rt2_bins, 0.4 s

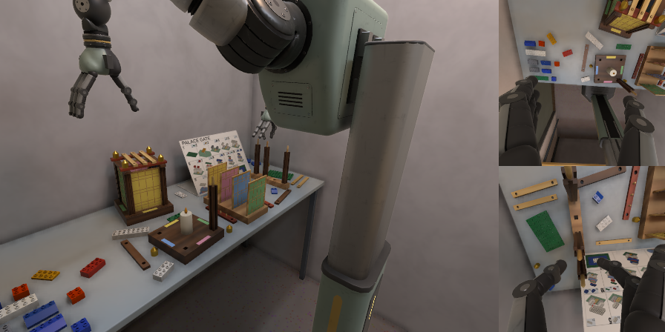R 566 -542 274, -1 6 -100, 3 100 6, 47, tips 0 -33 145, 23 102 129, 0 31 147, -23 100 131. L 503 311 498, 1 0 -100, 0 -100 0, 126, tips 0 76 145, 23 -74 147, 0 -74 147, -23 -74 147. Base. Camera -227 610 604, 58 -74 -34, -77 -63 4

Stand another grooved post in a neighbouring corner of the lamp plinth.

0 128 126 103 128 128 124 160 128 128 128 128 128 128 128 128 128 128 128 128 128 128 128 128 128 128 0 128 128 128 128 128 128 128 128 128 128 128 128 128 128 128
